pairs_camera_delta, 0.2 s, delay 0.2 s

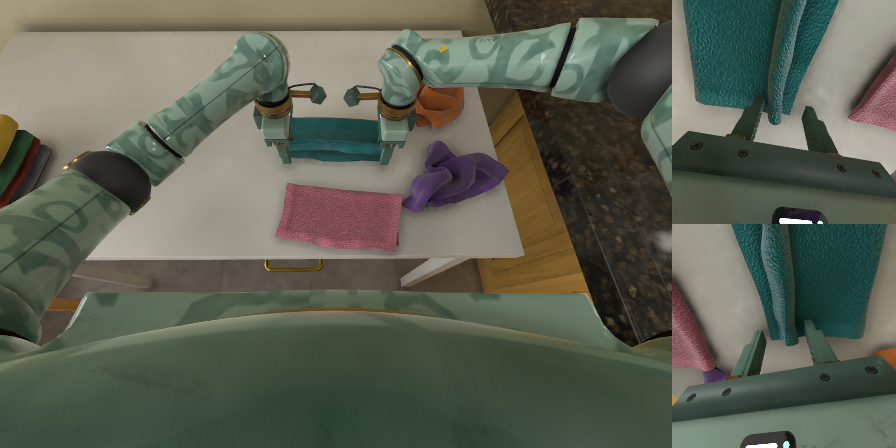R 113 -176 594, 0 37 93, 0 -93 37, 50. L -116 -179 593, 0 38 93, 0 93 -38, 50. Base. Head 0 69. Camera 1291, 0 -36 -93

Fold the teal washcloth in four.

R: position x=+0 y=+35 z=-13 rotation rx=-0.2 ry=+0.0 rz=+0.0 grip=-1 | L: position x=+0 y=+35 z=-13 rotation rx=-0.1 ry=+0.0 rz=+0.0 | base forward=+0 left=+0 turn_left=+0.0
